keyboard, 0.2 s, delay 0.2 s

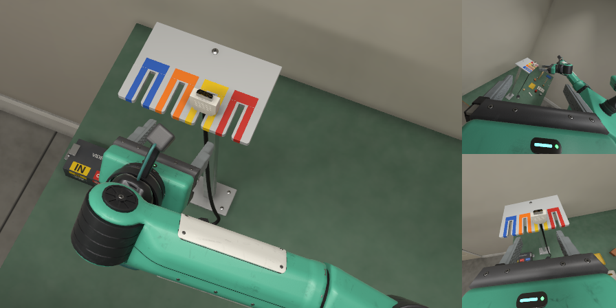R -34 917 458, 33 54 77, 92 0 -39, 73. L -496 709 572, 97 22 -8, -2 -27 -96, 110. Camera 1503, 4 90 43, 100 -4 0

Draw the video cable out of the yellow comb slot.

R> d5 f3 w10 i5 l2 x6
